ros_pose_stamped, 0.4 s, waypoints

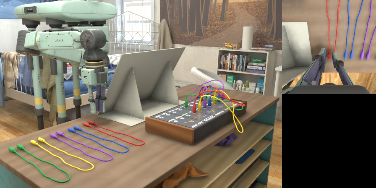R 578 -297 72, 0 1 -100, -1 -100 -1, 19. Base. Camera 1338 -927 368, -64 73 -24, 76 65 0
pose: {position: {x: 0.5781, y: -0.2970, z: 0.0724}, orientation: {x: -1.000, y: 0.004, z: 0.001, w: 0.004}}
gripper: {position: 0.0188}
base: {forward: 0.0000, left: 0.0000, turn_left: 0.000}

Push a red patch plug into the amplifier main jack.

pose: {position: {x: 0.5611, y: -0.2969, z: 0.0205}, orientation: {x: -1.000, y: 0.004, z: 0.000, w: -0.002}}
gripper: {position: 0.0176}
base: {forward: -0.0002, left: 0.0002, turn_left: 0.000}
